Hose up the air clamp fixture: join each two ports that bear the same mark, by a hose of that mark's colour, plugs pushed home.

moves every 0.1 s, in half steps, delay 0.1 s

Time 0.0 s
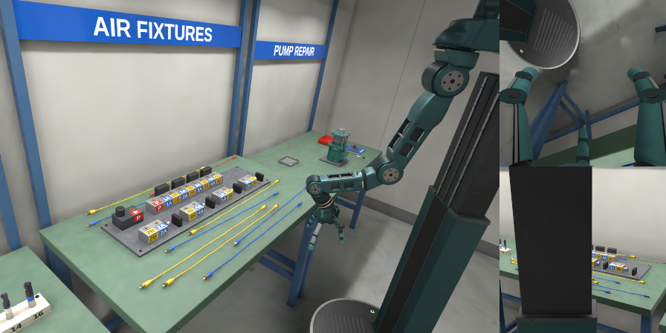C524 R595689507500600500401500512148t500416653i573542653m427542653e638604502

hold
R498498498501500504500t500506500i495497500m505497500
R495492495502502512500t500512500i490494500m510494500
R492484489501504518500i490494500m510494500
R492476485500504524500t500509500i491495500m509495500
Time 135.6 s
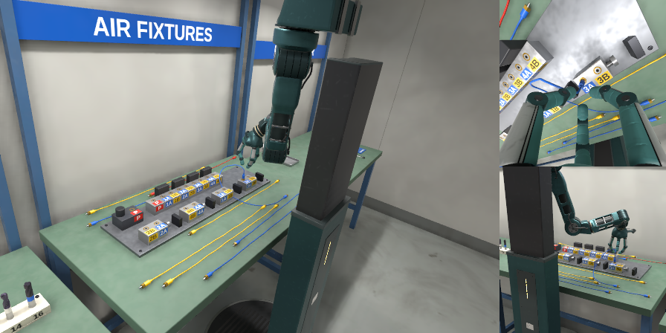C524 R516646583488599494595510472026t500479653i519511653m482511652e536604517

R623460417556494470500
R620472410558496465500
R614478408555498462500
R600482421547502461500
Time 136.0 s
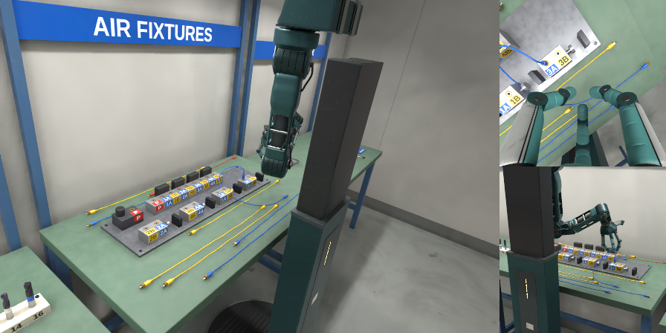C524 R541637570505595531597502477026t500479653i519511653m482511652e533607492

R578484436537504464500
R556488453526504472500
R538492468517502479500
R521496481510502486500
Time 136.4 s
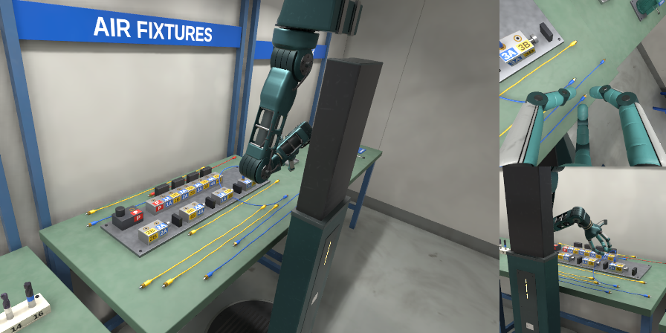C524 R559632557526579556596487474026t500479653i519511653m482511652e516603476

R511498490
hold
R500500500500500498500
hold
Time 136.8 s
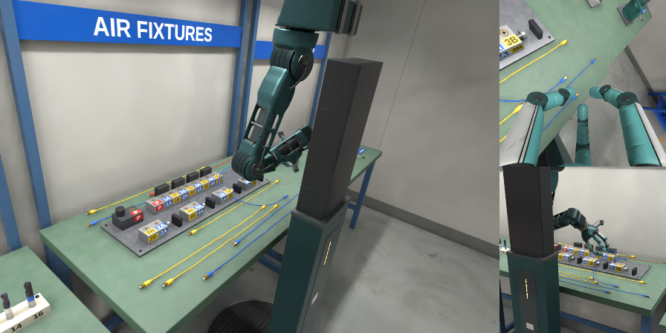C524 R562632555531575559595482473026t500479653i519511653m482511652e511602476

hold
B505500500
B517500500
B532500500
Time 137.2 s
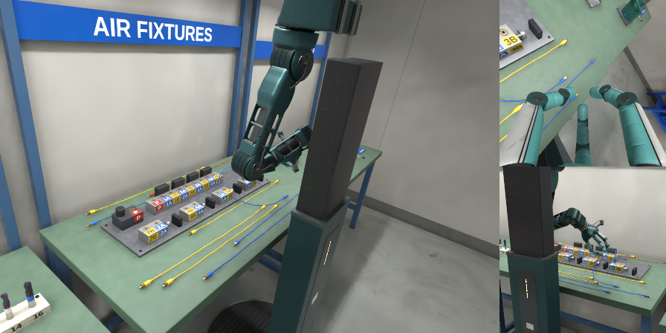C524 R562631555531574559594482473026t500479653i519511653m482511652e510602476

B541500500
B539500500
B526500500
hold
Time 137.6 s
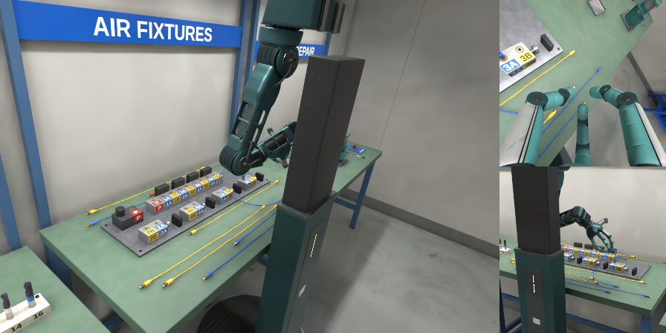C524 R549632564532574559594481473026t500479653i519511653m482511652e499602485

hold
hold
hold
hold
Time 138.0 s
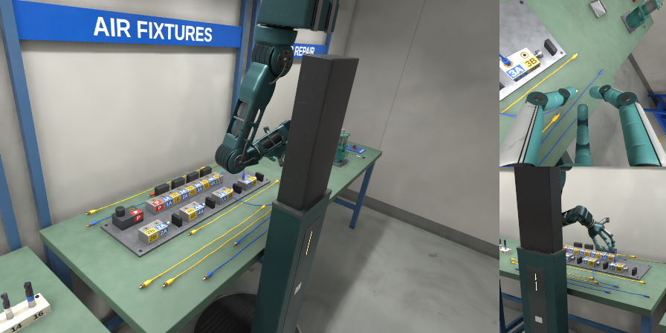C524 R549631565531574559594482473026t500479653i519511653m482511652e497602486

hold
hold
hold
hold
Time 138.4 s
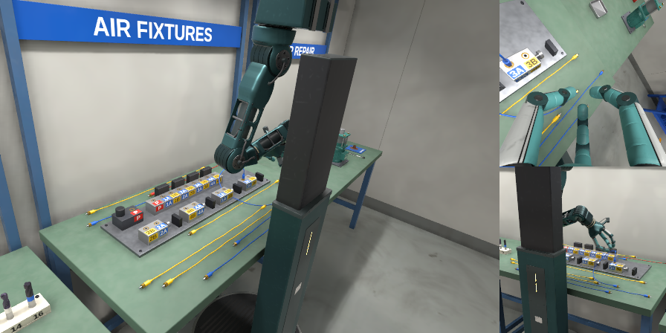C524 R547632566532574559594481473026t500479653i519511653m482511652e497602486

hold
R504512499501500496500
R510530499504500487500
R521568493507500479500
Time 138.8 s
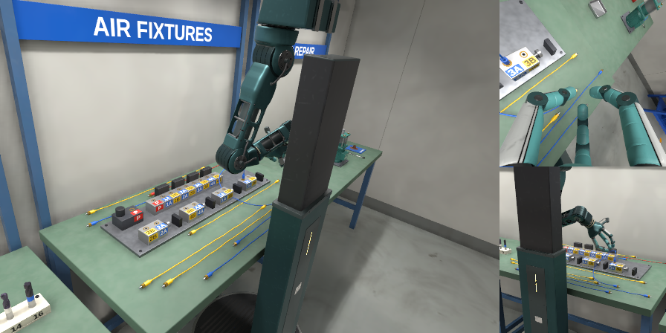C524 R549632565532574559594481473026t500479653i519511653m482511652e496602486

R532604487510500474500
R536626485510500472500
R534628487510500472500
R526614496505500479500
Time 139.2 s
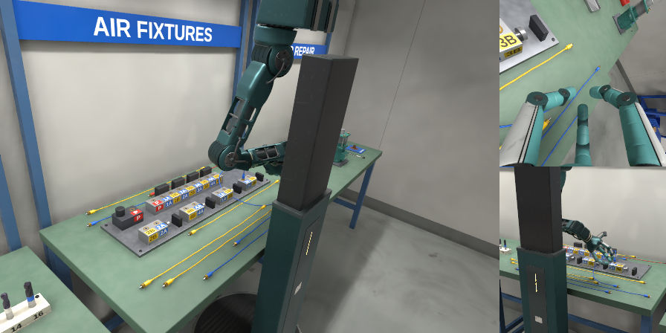C524 R555651563544563564590468471026t500479653i519511653m482511652e491600486

R519592503502502486500
R513562506
R509540505
R505520503
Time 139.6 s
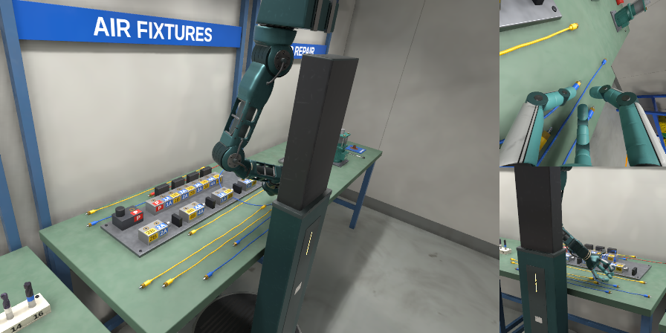C524 R559670564551556566586458469026t500479653i519511653m482511652e494602490

R502510502
hold
hold
hold
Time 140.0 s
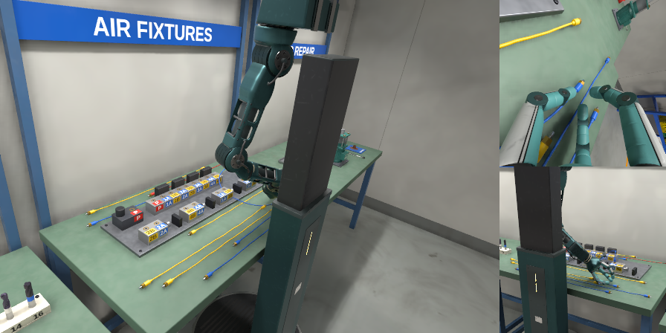C524 R560673564551556566586458469026t500479653i519511653m482511652e496603490

R507508517
R515518530
R519522532
R517522522
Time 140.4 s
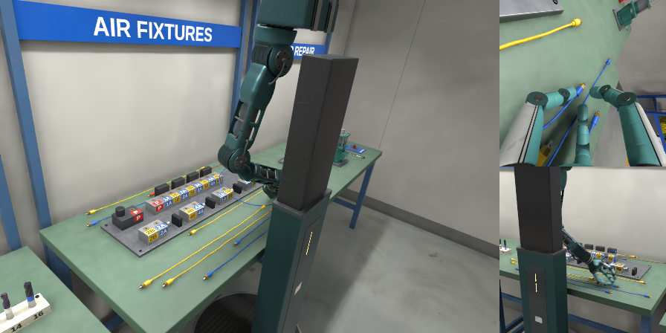C524 R561675567551556566586458469026t500479653i519511653m482511652e500604491

R510516513
R505508505t500504500i497499500m502499500
R500506500t500505500i496497500m504498500
R498506500t500505500
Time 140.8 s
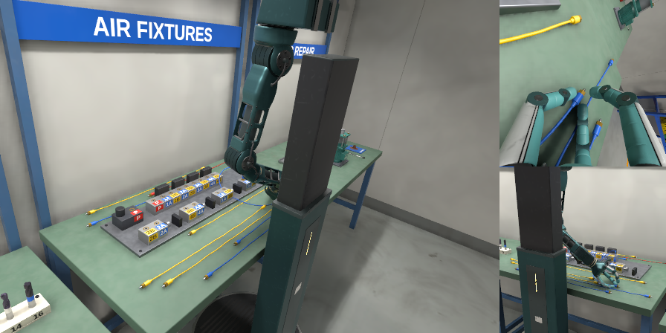C524 R564678570551556565585458469024t500480653i518511653m483510652e504605493

R498506502t500505500i495497500m504498500
R496506503t500501500i498499500m501499500
Rt500504498i495497497m504498498
Rt500508496i490494495m509495495
